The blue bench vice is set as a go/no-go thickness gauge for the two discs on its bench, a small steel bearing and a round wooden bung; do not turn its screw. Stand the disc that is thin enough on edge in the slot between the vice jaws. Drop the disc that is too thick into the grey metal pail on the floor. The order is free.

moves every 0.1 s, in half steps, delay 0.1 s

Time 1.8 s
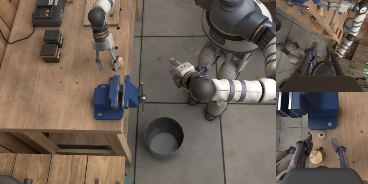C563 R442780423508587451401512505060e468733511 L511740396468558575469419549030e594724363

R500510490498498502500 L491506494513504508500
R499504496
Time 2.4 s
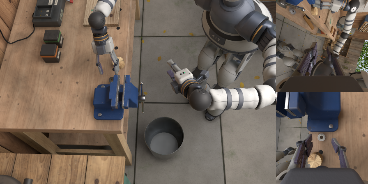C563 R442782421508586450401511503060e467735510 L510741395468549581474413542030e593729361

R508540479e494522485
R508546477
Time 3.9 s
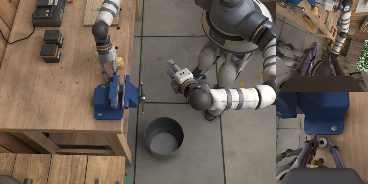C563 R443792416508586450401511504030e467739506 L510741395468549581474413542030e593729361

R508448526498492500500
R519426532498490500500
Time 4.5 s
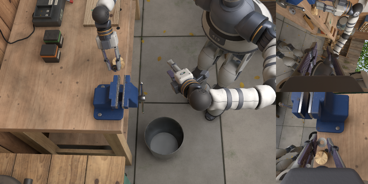C563 R450774422512585448401511494030e468732514 L510741395468549581474413542030e593729361

R598438482496484497500e509476497 L489514492514504511500
R599442480496484497500e509474493 L484522487524506514500
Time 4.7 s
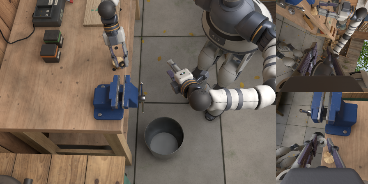C563 R460767421515584448401511489030e469728515 L509741395468547582476412541030e592730361

R599442480498484498500e511472486 L480522487530506515500
R601442480498486498500 L478526488532508517500
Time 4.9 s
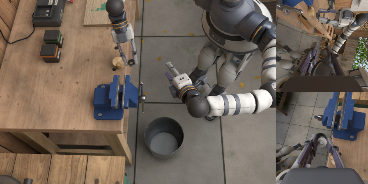C563 R471760419518584448402511483030e471726514 L508743394467538586481408534030e591735360

R598442482496486499500 L476526496532508517500
R584450486496486499500 L479520507526506514500
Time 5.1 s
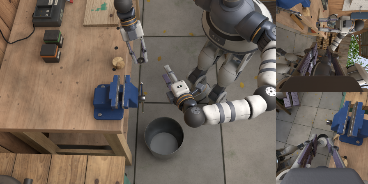C563 R481754417521583449403511478030e472722512 L505746392468526591488403523030e588741360

R563462488498490498500 L482514521518504511500
R536478492498494498500 L484508536511502506500
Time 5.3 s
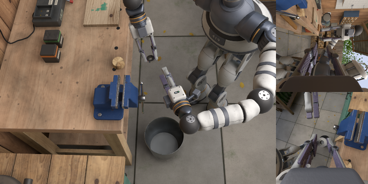C563 R490749415523583449404510473030e474718510 L503748393470514594494401513030e584746360

R512492498 L484504546508502503500
L486504550
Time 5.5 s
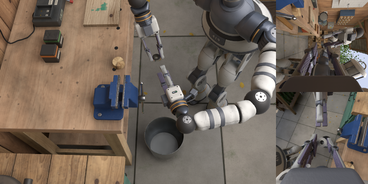C563 R495746414525583449405511471030e475717509 L501750396470509595497400508030e583749361

L486504546
L490502537
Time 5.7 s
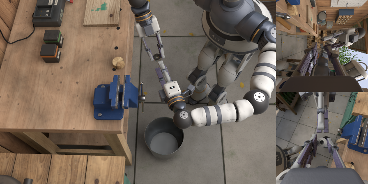C563 R495746415525582449405511471030e475717509 L499750402471507595498400507030e582750361

L491502527
L496502513
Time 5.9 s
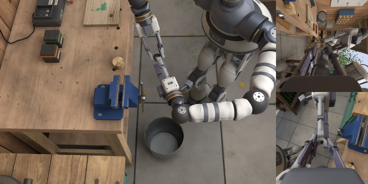C563 R495746414525582449405511471030e475717509 L498750406471507595498400507030e582750361

hold
hold
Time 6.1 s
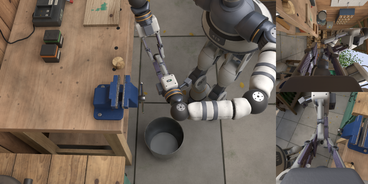C563 R495746414525582449405511471030e475717509 L498750408471507595498400507030e581750361

L500500500500500500470
hold
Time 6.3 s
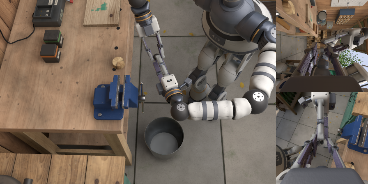C563 R495746414525582449405511471030e475717509 L498750408471507595498400507030e582750361

hold
hold
hold
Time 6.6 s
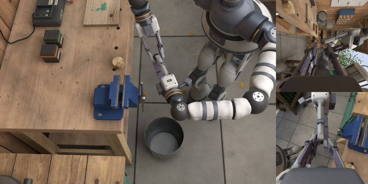C563 R495746414525582449405511471030e475717509 L498750408471507595498400507026e582750361

hold
hold
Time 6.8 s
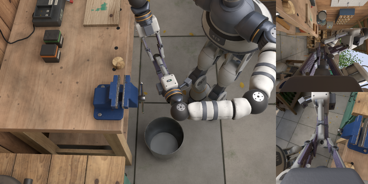C563 R495746414525582449405511471030e475717509 L498750408471507595497400507010e582750361

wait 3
R500500500500500498514
hold
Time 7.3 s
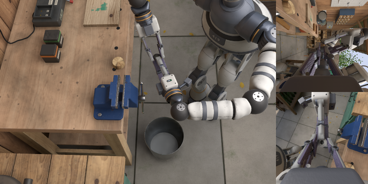C563 R495746414525582449405511471030e475717509 L498750408471507595497400507009e582750361

hold
hold
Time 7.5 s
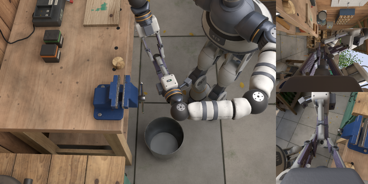C563 R495746414525582449405511471037e475717509 L498750408471507595497400507009e582749361

hold
hold
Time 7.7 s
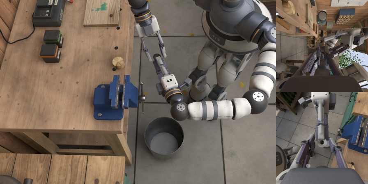C563 R495746414526582449405512471044e475717509 L498750408471507595498400507009e582749361

R497492504
R494478513
R490468521 L500498500502500502500
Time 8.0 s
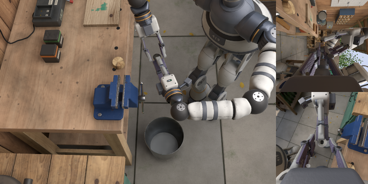C563 R495745415526582449405512471044e475717509 L498750408471507595498400507009e582750361

R490468521
R493480515498500502484 L500500498494502523500
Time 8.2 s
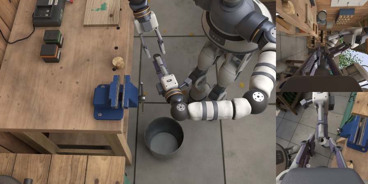C563 R494742417526582449405512471044e475716511 L498750408471507595498400507009e582750361

R498494510491500503500 L500500498482504562500e500522500
R501502508486500502500 L500502500473506589500
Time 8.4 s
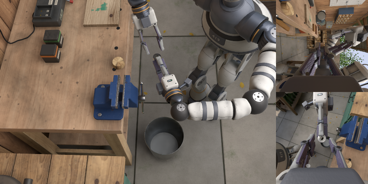C563 R493739419525582448405511471044e475715512 L498750408471506595506400508009e582750361

R501504508483500503500 L500500502469506598500
R501504508483500503500 L500500500469506600500
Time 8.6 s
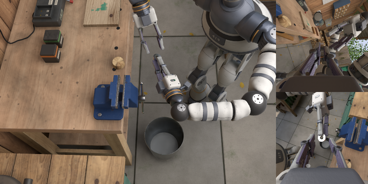C563 R493739420524579444405509470044e475717515 L498750408471506595537409518009e581753361

R501504508484502501500 L500500500469508600500
R501504508486502502500 L500500500469508598500e493530507
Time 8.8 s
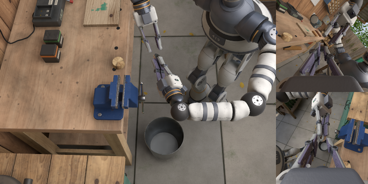C563 R493740421523576439405505470028e474719519 L498750408471507595568432526009e581756362

R501504508486500502500 L498500500471506599500
R502508500488500502500 L500500500479504578500
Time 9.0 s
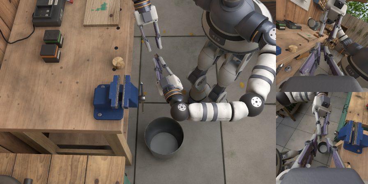C563 R493740421522572434404503471028e474721523 L498750408471507595589465530009e580759362

R504516488 L500500500490502537500
R507520481e492508485
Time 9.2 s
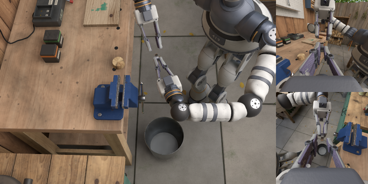C563 R493741422522569431404500471028e474722525 L498750408471506595595497530009e580761363

R508522477
R505516483
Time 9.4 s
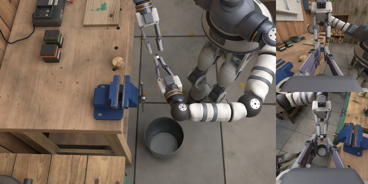C563 R494743420521568430404500471028e473723524 L498750408471506595596501529009e580761363

R501508492
hold
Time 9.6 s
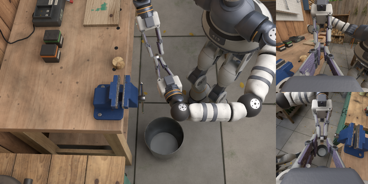C563 R495745417522569430404500471028e473723522 L498750408471506595596501529009e580761363

hold
R500500500500500500472
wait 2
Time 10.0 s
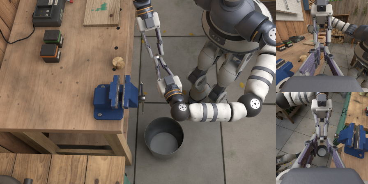C563 R495745417522568430404500471028e472723522 L498750408471506595596501529009e580761363

hold
hold
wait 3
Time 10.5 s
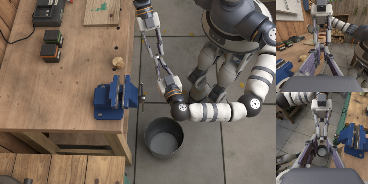C563 R495745417522568430404500471028e472723522 L498750408471506595596501529009e580761363

hold
hold
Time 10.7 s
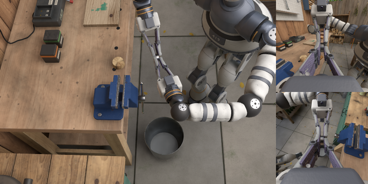C563 R495745417522568430404500471009e472723522 L498750408470506595596501530009e580761363

hold
hold
L500500500500500500518
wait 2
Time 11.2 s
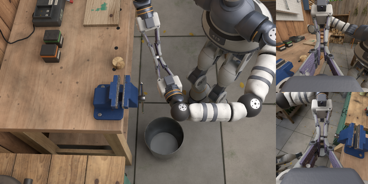C563 R495745417522568430404500471009e472723522 L498750408470506595595501530009e580761363

hold
hold
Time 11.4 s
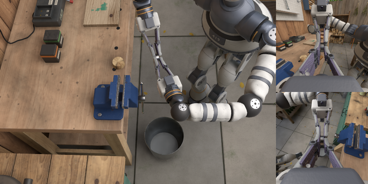C563 R495746417522569430404500471009e472723522 L498750408470506595595501530018e580761363

hold
L507500485
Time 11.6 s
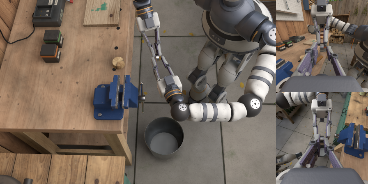C563 R495746417522568430404500471009e472723522 L498750408470506595596501530027e580761363

L516498454
R489502490504502499500 L525494433
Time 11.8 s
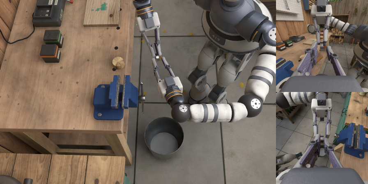C563 R495746417522568430404500471009e472723522 L499750405470506595595501530027e580761363

R468504474511508498500 L534490433
R446508457517514497500 L553486438
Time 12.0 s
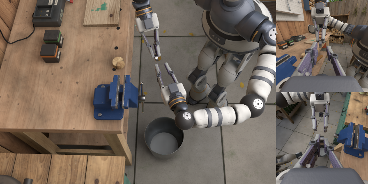C563 R493746416521570432404502472009e472723521 L502749398470506595595501530028e582760362

R429510441523520496500 L578482446
R418510434527524496500 L591480452e573502476
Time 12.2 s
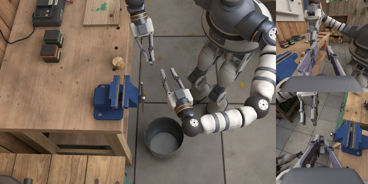C563 R486747410519575436403506477009e473721515 L508748391470506595595501530027e586759360

R412512431529524499500 L592480459
R416514433525524498500 L587480462
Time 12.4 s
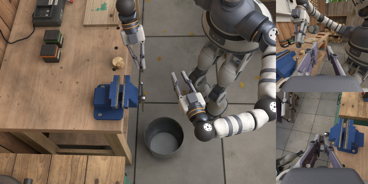C563 R477748403516581444401510486009e474719504 L518746386469506595595501531027e594759357

R421514438520522499500 L587478462
R436516449516516501500 L589480462
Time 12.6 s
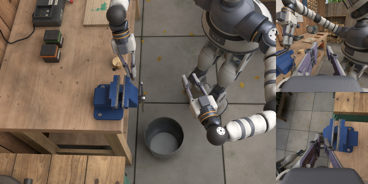C563 R468749396513586451401513495009e477718490 L528743382469506595595501531028e602758356

R454514462508510501500 L590478460
R470510475504506503500 L589478462
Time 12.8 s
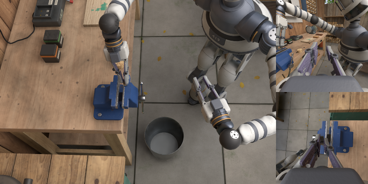C563 R462751391512588455401513500009e481719478 L538741378469506595595501531028e610757355

R480506487502504502500 L587478464
R489504490 L587480462e544496503
